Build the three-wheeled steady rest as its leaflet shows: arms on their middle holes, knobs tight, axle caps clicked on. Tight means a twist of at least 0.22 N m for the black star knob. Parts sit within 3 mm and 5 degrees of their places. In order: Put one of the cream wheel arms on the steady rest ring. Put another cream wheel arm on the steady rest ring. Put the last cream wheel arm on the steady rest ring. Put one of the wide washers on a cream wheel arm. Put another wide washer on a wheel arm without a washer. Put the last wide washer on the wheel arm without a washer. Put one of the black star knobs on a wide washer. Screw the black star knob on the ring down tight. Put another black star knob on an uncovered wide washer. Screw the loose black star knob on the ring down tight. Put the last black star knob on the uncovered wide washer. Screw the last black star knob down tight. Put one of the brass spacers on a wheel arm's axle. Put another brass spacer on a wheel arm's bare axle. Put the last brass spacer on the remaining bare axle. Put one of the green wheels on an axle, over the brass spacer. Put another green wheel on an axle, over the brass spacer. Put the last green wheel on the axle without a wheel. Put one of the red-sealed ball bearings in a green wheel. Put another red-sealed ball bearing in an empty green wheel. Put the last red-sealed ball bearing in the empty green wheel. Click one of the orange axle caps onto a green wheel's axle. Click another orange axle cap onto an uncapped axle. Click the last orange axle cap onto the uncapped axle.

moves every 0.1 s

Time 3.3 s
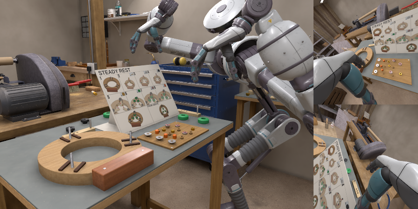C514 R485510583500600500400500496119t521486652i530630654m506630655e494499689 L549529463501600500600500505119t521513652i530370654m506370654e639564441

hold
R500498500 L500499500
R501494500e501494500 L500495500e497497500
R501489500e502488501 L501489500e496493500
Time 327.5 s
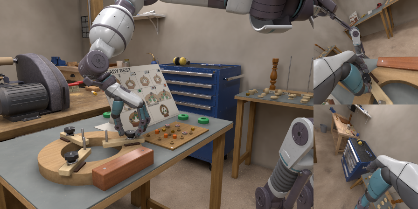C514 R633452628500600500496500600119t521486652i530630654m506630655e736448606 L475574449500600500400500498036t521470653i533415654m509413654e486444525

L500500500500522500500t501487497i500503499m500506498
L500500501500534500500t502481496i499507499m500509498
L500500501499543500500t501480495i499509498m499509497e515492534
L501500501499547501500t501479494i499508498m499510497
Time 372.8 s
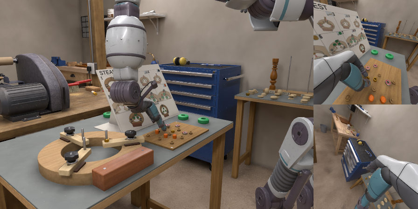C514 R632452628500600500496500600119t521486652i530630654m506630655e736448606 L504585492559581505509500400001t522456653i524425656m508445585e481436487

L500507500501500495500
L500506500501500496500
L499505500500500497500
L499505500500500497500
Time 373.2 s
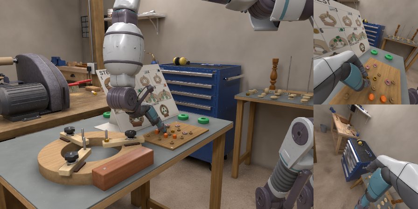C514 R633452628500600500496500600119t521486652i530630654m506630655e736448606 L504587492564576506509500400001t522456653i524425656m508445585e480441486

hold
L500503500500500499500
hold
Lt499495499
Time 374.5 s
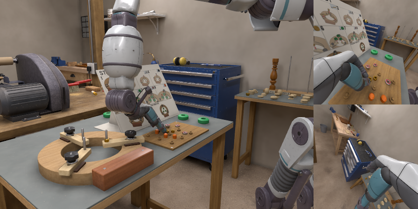C514 R633452628500600500496500600119t521486652i530630654m506630655e736448606 L504588492566575506509500400000t524452652i525430654m509446584e480443486

L500501500500500500500t497515501i498488501m500500507
Lt497514501m500499506
Lt497512501
Lt496510501
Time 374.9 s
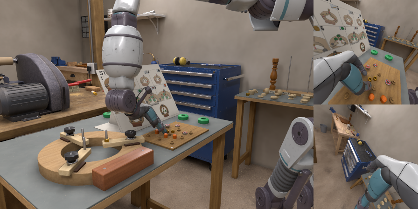C514 R633452628500600500496500600119t521486652i530630654m506630655e736448606 L504588493566575506509500400013t523465653i523419655m509446592e480443486

L500499499
L500487500i500499500
L500475500500500501500t496504500
L501476500500500507500t500497500
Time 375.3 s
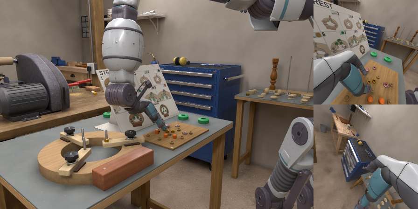C514 R632452628500600500496500600119t521486652i530630654m506630655e736448606 L504583492566575506509500400020t520472653i523418655m509446593e481438487

L502485500499500513500t501495500
L503491501499500516500t502494500
L503492500498500516500
L503492500498500516500e509473496
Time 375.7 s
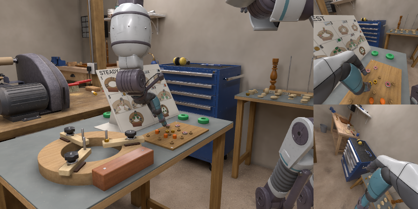C514 R633452628500600500496500600119t521486652i530630654m506630655e736448606 L505578493546589504509500400014t521466653i523418655m509446593e484426488

L503492500498500516500
L503492500498500516500
L503492500498500516500
L504492500499500517500
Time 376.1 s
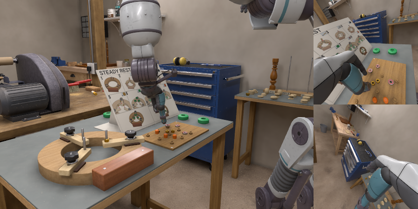C514 R633452628500600500496500600119t521486652i530630654m506630655e736448606 L505575493524597502509500400014t521466653i523418655m509446593e488415486

L504493500499500517500
L503493500498500516500
L503494500498500515500
L502496499499500510500
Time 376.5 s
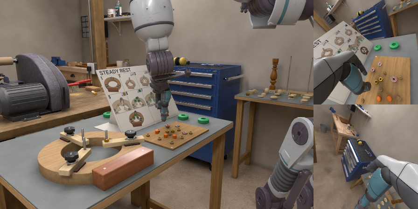C514 R633452628500600500496500600119t521486652i530630654m506630655e736448606 L506573492501600500509500400014t521466653i523418655m509446593e491409482

hold
hold
hold
hold
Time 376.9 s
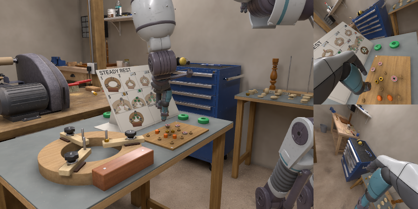C514 R632452628500600500496500600119t521486652i530630654m506630655e736448606 L506573492500600500509500400014t521466653i523418655m509446593e491409482

L501497501
L501494500
L500489500
L499486500
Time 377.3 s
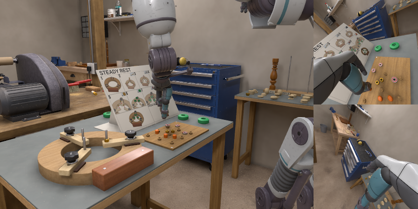C514 R633452628500600500496500600119t521486652i530630654m506630655e736448606 L506569493500600500509500400014t521466653i523418655m509446593e493406482

L500485500
L501488500
L500493500
hold
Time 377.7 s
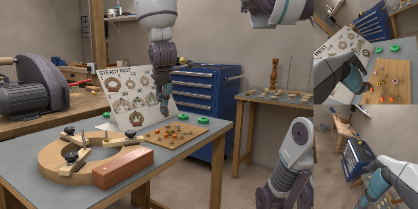C514 R633452628500600500496500600119t521486652i530630654m506630655e736448606 L506565493500600500509500400014t521466653i523418655m509446593e495401483

hold
L500500500
hold
Lt500505501i499493502
Lt500519503i499481503
Lt500536501i498465500
